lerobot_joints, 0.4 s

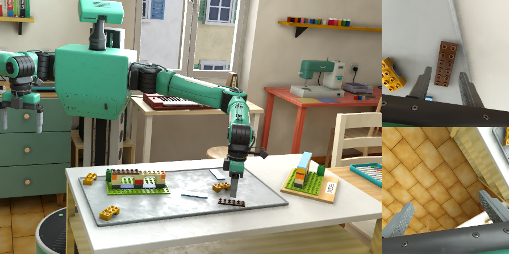R joints 102 25 -91 86 -80 94 -119, 633 -87 1000, 0 1 -100, 0 100 1, 110. L joints 76 72 -79 72 86 -86 -90, 583 651 839, 0 0 -100, 100 1 0, 46. Torso joints 541. Base. Camera 2073 569 1514, -95 -6 -29, -9 99 9
{"right_j1.pos": 101.9, "right_j2.pos": 25.3, "right_j3.pos": -91.1, "right_j4.pos": 86.1, "right_j5.pos": -79.7, "right_j6.pos": 94.1, "right_j7.pos": -118.9, "right_grip.pos": 100, "left_j1.pos": 76.3, "left_j2.pos": 72.1, "left_j3.pos": -78.8, "left_j4.pos": 71.8, "left_j5.pos": 86.3, "left_j6.pos": -86.5, "left_j7.pos": -90.0, "left_grip.pos": 42, "t1.pos": 540.8, "forward.pos": 0.0, "left.pos": 0.0, "turn_left.pos": 0.0}

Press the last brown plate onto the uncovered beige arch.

{"right_j1.pos": 102.1, "right_j2.pos": 25.2, "right_j3.pos": -91.0, "right_j4.pos": 85.9, "right_j5.pos": -79.5, "right_j6.pos": 94.4, "right_j7.pos": -118.9, "right_grip.pos": 100, "left_j1.pos": 76.9, "left_j2.pos": 71.8, "left_j3.pos": -82.9, "left_j4.pos": 71.2, "left_j5.pos": 87.7, "left_j6.pos": -83.1, "left_j7.pos": -90.0, "left_grip.pos": 42, "t1.pos": 537.5, "forward.pos": 0.0, "left.pos": 0.0, "turn_left.pos": 0.0}
